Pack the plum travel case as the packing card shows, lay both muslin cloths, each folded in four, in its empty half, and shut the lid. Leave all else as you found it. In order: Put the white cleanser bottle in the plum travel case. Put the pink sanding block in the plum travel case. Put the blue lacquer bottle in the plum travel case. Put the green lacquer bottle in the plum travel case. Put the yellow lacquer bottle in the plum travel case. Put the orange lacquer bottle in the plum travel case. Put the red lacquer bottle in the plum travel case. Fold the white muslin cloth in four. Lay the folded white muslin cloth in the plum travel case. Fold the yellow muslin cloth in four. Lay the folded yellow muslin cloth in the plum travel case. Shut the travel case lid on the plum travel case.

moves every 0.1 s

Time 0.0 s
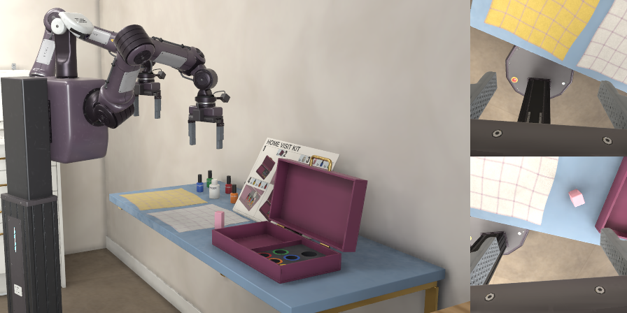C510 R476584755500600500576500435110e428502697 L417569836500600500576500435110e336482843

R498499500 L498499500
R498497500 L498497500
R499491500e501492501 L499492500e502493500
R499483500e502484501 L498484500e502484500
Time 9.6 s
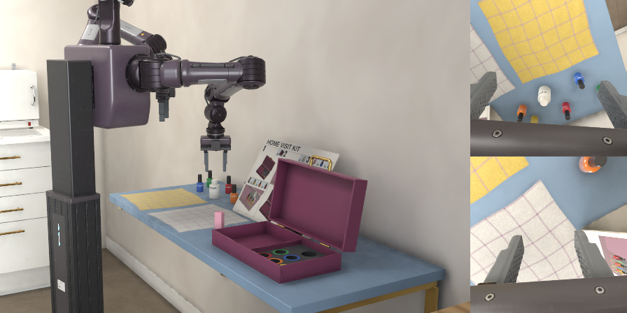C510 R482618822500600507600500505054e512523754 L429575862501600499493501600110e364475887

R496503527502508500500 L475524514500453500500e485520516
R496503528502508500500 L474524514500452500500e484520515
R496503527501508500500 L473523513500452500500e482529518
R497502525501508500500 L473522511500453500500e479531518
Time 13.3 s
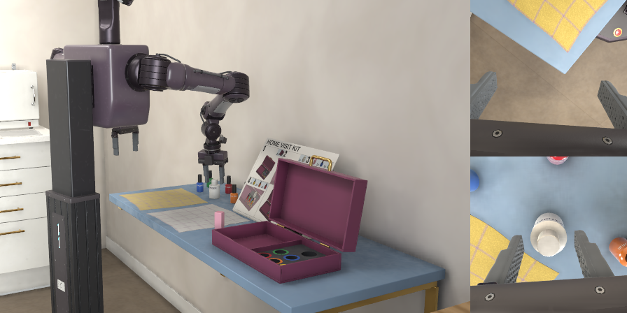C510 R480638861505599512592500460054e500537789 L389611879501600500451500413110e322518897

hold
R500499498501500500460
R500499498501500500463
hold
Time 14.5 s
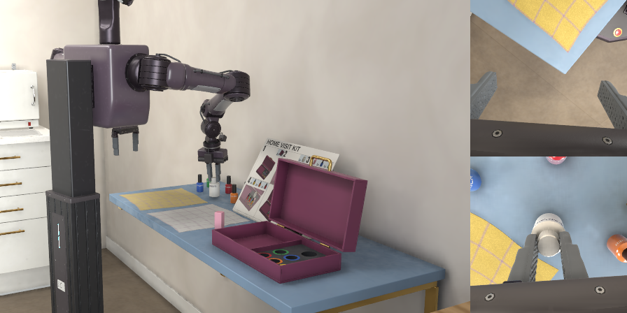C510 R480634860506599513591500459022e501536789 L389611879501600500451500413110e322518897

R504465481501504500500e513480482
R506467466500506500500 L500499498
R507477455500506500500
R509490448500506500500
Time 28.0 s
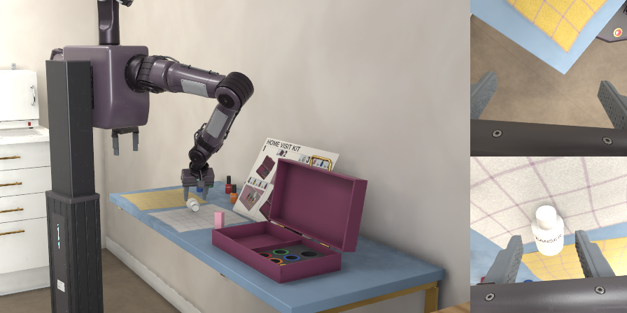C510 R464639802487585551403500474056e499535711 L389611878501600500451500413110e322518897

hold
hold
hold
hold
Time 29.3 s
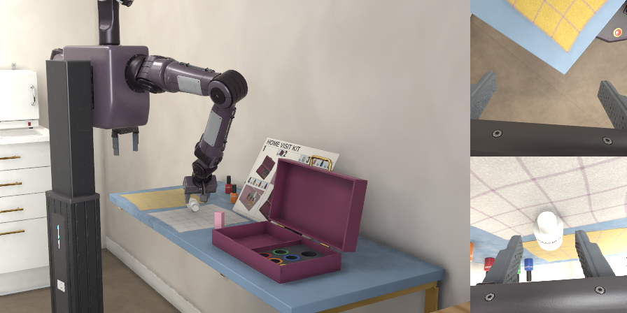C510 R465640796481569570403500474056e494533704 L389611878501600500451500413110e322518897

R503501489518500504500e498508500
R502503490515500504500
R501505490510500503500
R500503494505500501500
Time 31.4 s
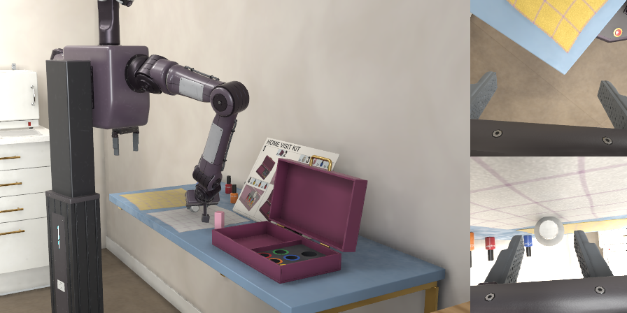C510 R466644795477550584404500474053e496541708 L389611879500600500451500413110e322518897

R495509515
R495508514
R496506511
hold
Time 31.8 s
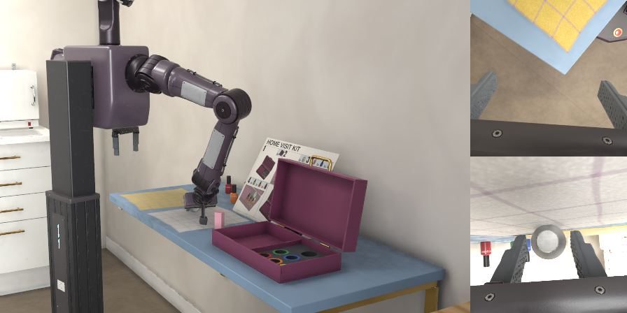C510 R464648802477550584404500474046e498546713 L389611879500600500451500413110e322518897

hold
R499499499500500500460
R499499499500500500460
R499500500500500500460
hold
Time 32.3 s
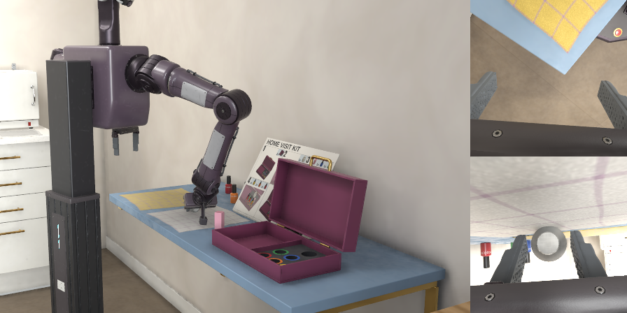C510 R464649802477550584403500474046e498547713 L389611879501600500451500413110e322518897

hold
R500499499
hold
hold
R499499500500500500468
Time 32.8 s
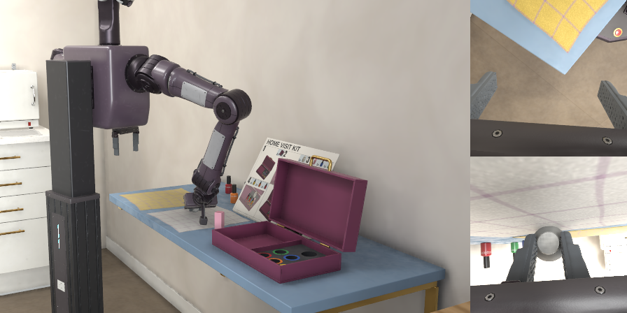C510 R464649802477550584403500474023e498547713 L389611879500600500451500413110e322518897

hold
hold
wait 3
R501487498499506499500
R504474496497511499500
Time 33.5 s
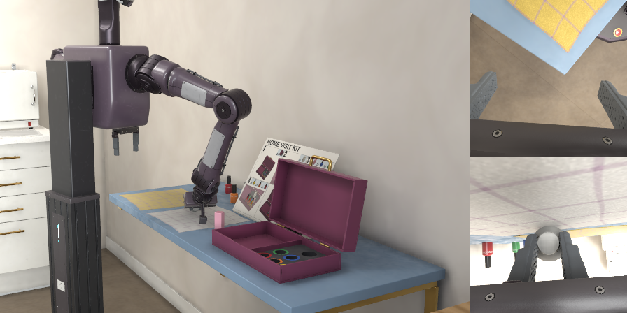C510 R464646802480551584403500477022e497545712 L389611879500600500451500413110e322518897

R508469490495515499500
R512470484494517499500
R516476479492518500500
R519484475490518501500
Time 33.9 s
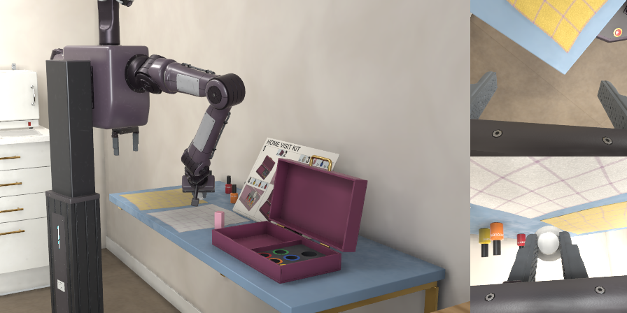C510 R469635797499558581400500499022e492533701 L389611879501600500451500413110e322518897

R521490471490517501500
R523492467490517502500
R524493465489518503500
R524493463489519503500
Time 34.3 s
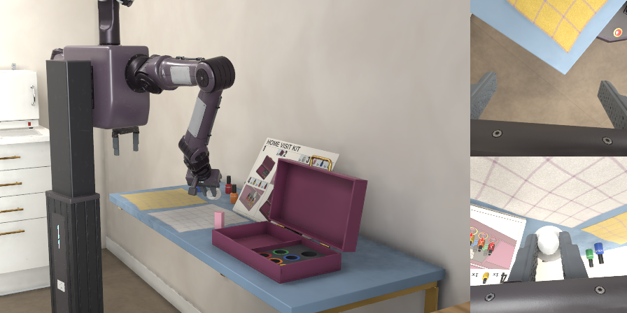C510 R480630782519572566404499529022e484520693 L389611879500600500451500413110e322518897

R524493462489519504500e476474487
R524493462490519505500e474474487
R524493461490520506500e474474489
R524493459490520507500e475475492
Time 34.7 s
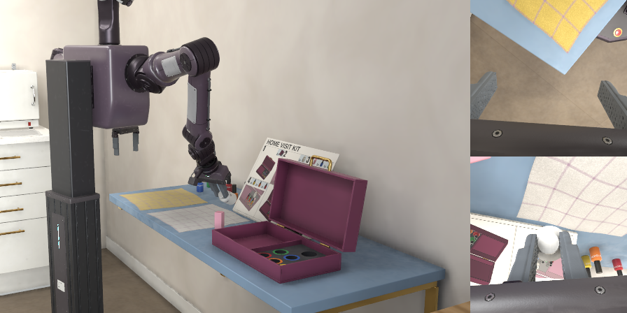C510 R491628765530583546417499556022e473508688 L389611879500600500451500413110e322518897

R524492458490520508500e476479494
R525492458490521509500e480484496
R525492457491522510500e485488498
R524492456492523511500e491492499
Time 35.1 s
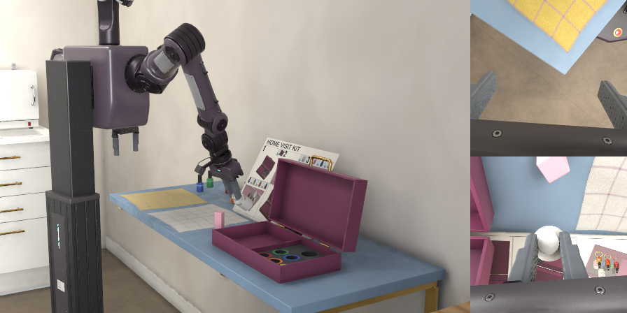C510 R501625749530592526436499577022e464500686 L389611879500600500451500413110e322518897

R522493458493526511500e497497499
R520494462495529511500e502502500
R517494468497532510500e504505500
R514495472498536508500e506507500
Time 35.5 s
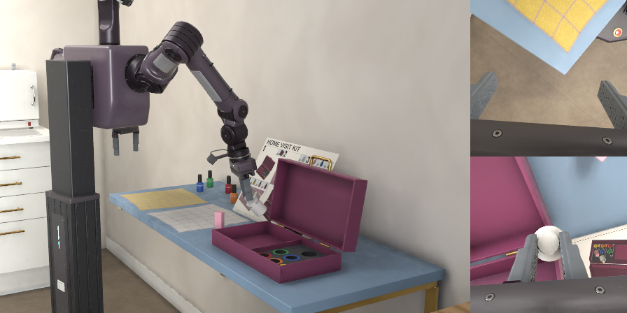C510 R512621730519598505478499598022e464500686 L389611879500600500450500413110e322518897

R513495474499538508500e507508500
R512495475501538508500e506508500
R513495475502539508500
R513495475503540508500
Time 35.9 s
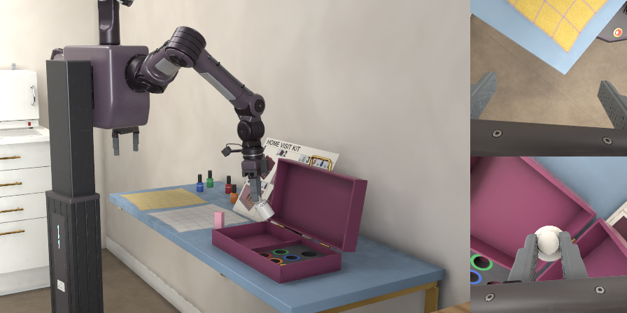C510 R518619719507600498536499593022e466503685 L389611879500600500451500413110e322518897

R513495476504540507500
R514494476505540506500
R514494477507540505500e501510498
R515495477507540504500e499510497
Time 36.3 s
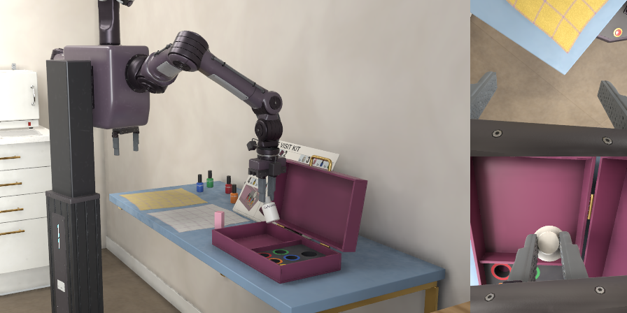C510 R525617708497600505584499555022e467506685 L389611879500600500451500413110e322518897

R515494477508539503500e500509498
R515494477508538502500e498509497
R516494478508538501500
R517494479508538499500
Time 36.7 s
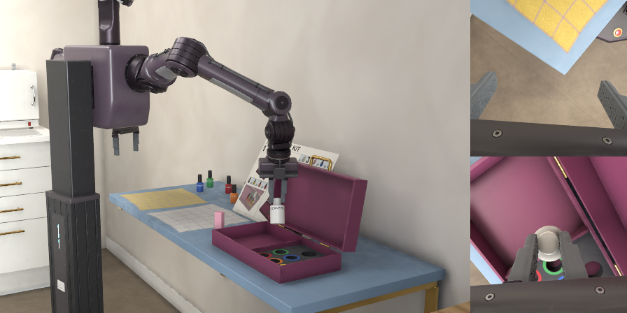C510 R532615698500598519600500498022e466510683 L389611878500600500451500413110e322518897

R516494479507537498500
R516494478507536497500
R516494478507535497500
R516495478506534496500
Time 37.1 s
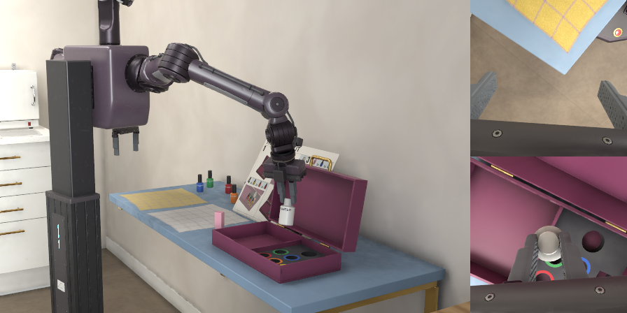C510 R540613689516595525584500445022e460514681 L389611879500600500451500413110e322518897

R516496479505533495500e485516494
R515496480504532495500e483519493
R513498482504532494500e483517495
R511501483503531494500
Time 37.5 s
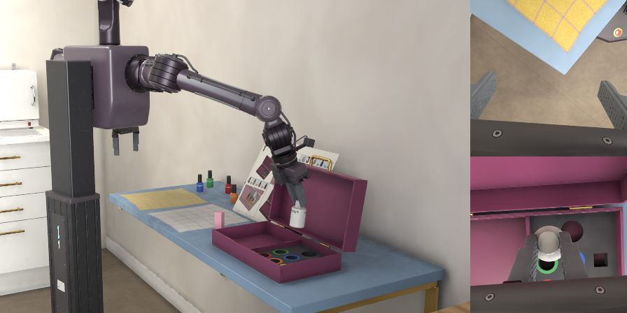C510 R547613680535592519547500412022e453521678 L389611879500600500451500413110e322518897

R509504485502529494500
R509507486501526494500
R507517487501520495500
R506525489501513496500
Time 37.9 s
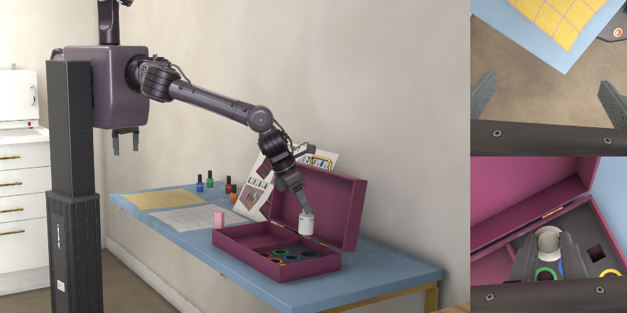C510 R551616674546588506513500401022e450528677 L389611879500600500451500413110e322518897

R504528493500509497500
R501525497500506498500
R499514499500503499500
hold
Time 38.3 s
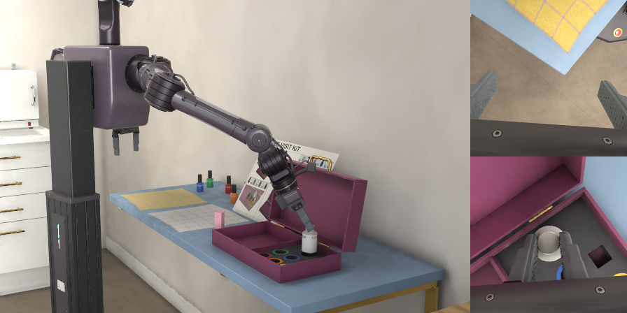C510 R553628671550587501500501400022e452533678 L390611878500600500451500413110e322518897

hold
hold
hold
hold
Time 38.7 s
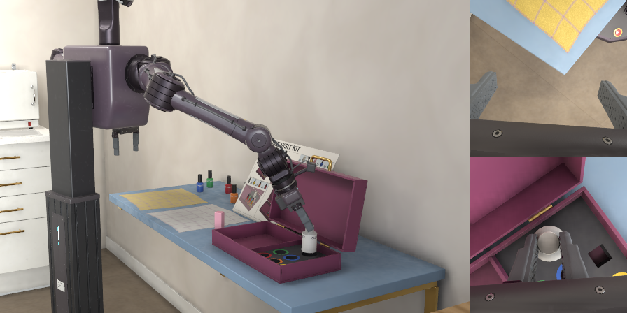C510 R553628671550587500500500400022e452533678 L389611879500600500451500413110e322518897

R500502501
R500505502
R500507501
R499510500
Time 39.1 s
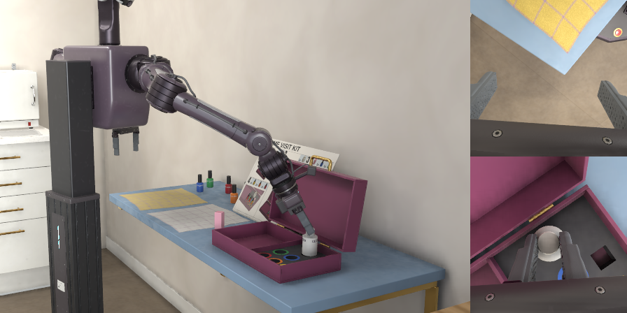C510 R554631672550587500500500400022e453534678 L389611879500600500451500413110e322518897

R499513500
R499513500
R499508500
hold
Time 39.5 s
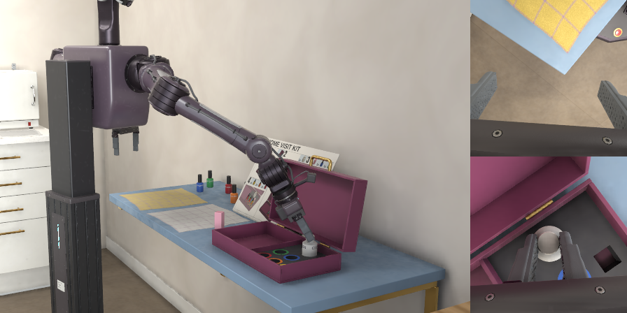C510 R554635672550587500500500400022e455536679 L389611879501600500451500413110e322518897

hold
hold
R499501500500500500517
hold
hold
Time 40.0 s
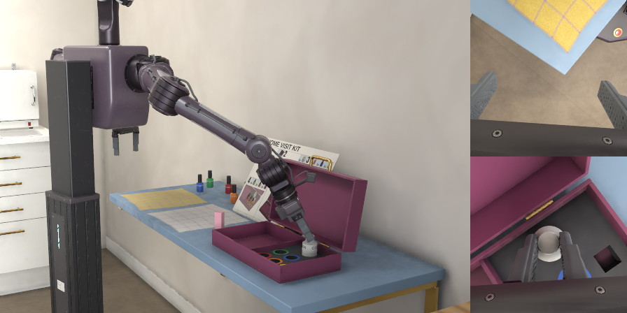C510 R554635672550586500500500400022e455536679 L389611879500600500451500413110e322518897

hold
hold
hold
hold
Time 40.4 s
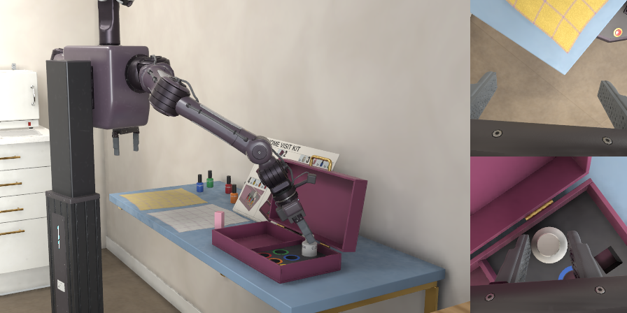C510 R554636672550587500500500400039e455536679 L390611878500600500451500413110e322518897

hold
R497491501
R496479502
R491473508500498501515e484491496
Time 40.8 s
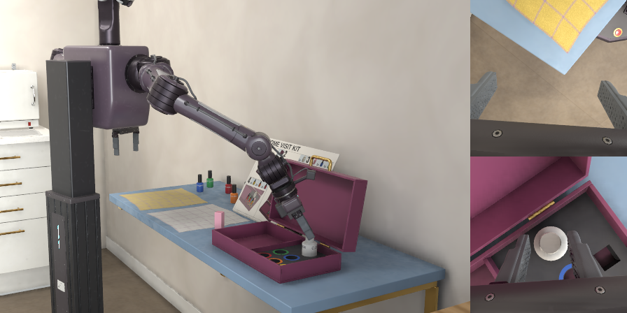C510 R553632672550586500500500400039e453534678 L389611879500600500451500413110e322518897

R483474516500493502500
R476481524500489502500
R470489529500486503500
R467495533500484504500
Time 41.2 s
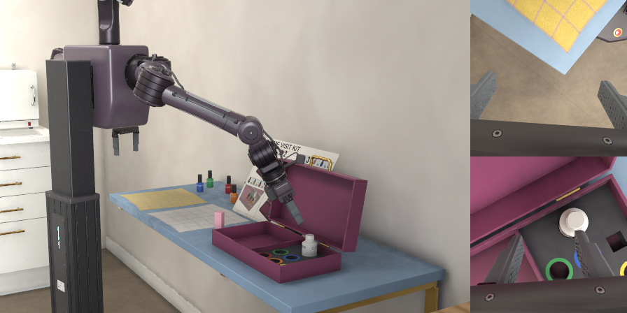C510 R543624682546588507515500401054e444529677 L389611879500600500451500413110e322518897

R466499535499483504500
R465500536499483504500
R464500536499483503500
R463500535499483503500e496471501
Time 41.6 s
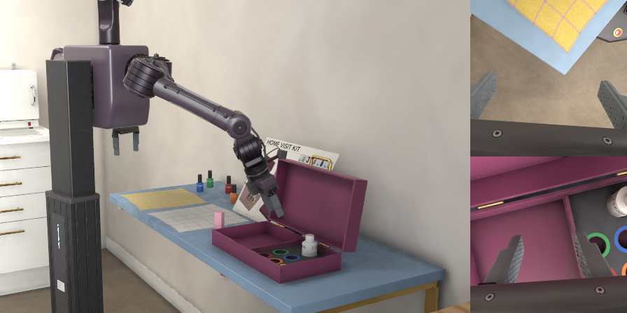C510 R529623698538591516540500408054e437523676 L389611879500600500451500413110e322518897

R463500535498483504500e503466502
R464500535498483504500e507470504
R465499535498484503500e507474505
R464500535498484503500e505482504
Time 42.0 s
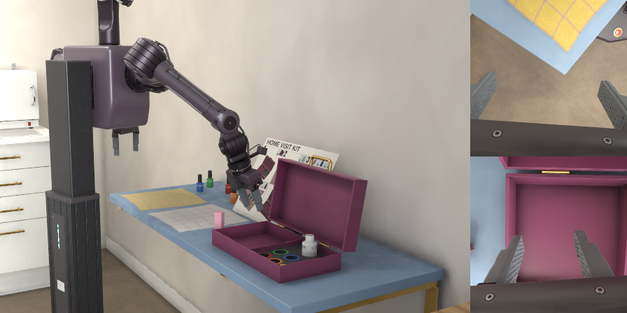C510 R513624713528593522562500421054e440509678 L389611879500600500451500413110e322518897

R463500534498483503500e503489503
R463500533498483503500e502493502
R464500533497483502500e505495502
R468501531497483502500e509497501
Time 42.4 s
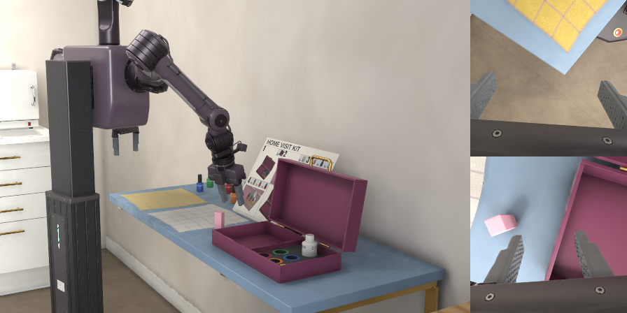C510 R497624728519595524580499440054e441505679 L389611879500600500451500413110e322518897

R472503527497484502500
R478509521498487502500
R484515516499492501500
R490514510
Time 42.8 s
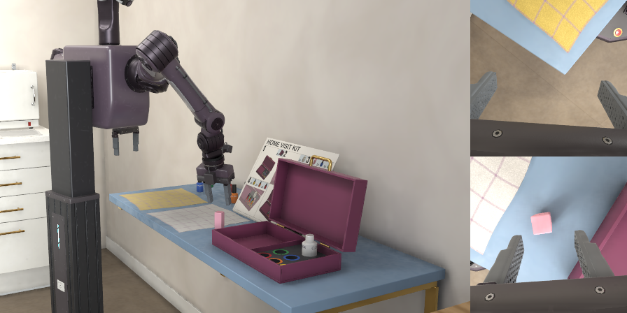C510 R487628738512597523590500457054e448507679 L389611879500600500451500413110e322518897

R496507504
R499501500500500500500
hold
hold
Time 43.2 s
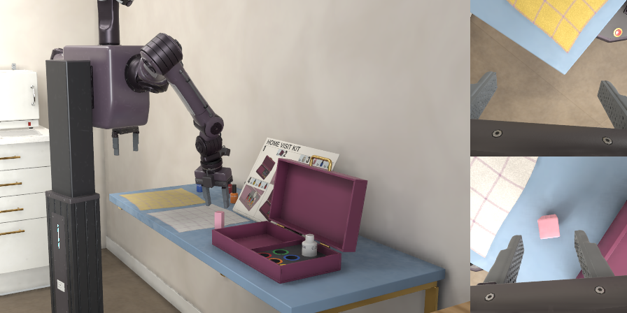C510 R486630740511597523590500457054e450508679 L389611879501600500451500413110e322518897

R501507502500498500500
R502514504500496500500
R502516505500497500500
R502516504500498500500
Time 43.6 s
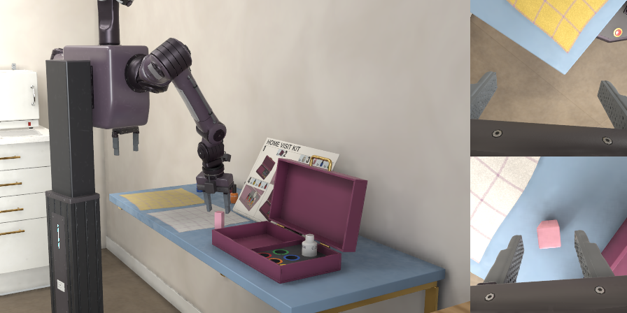C510 R487636741510597524592500461054e456511680 L389611879500600500451500413110e322518897

R501515504e514512502
R501513503500500500500
R500507501
hold
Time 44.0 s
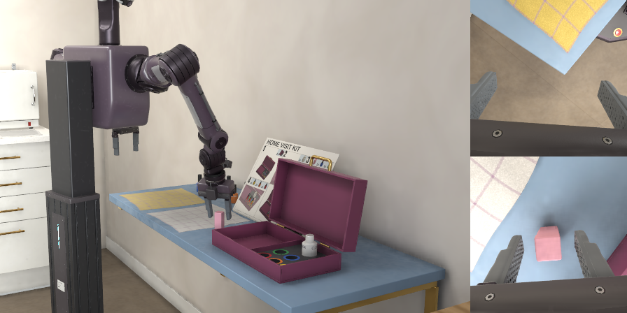C510 R488640743510597524592500461054e461515681 L389611879500600500451500413110e322518897

hold
R499500500500500500464
R499500500
hold
hold
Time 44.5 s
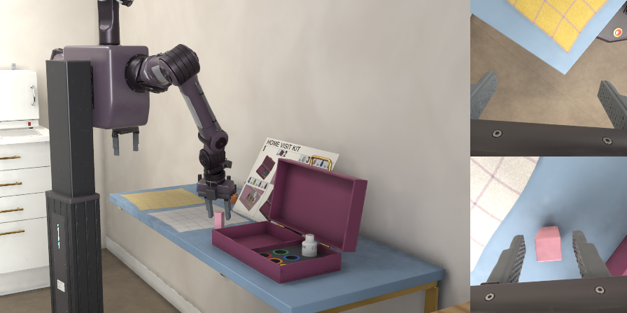C510 R488640743510597524592500461043e462515681 L389611879500600500451500413110e322518897

hold
hold
hold
hold
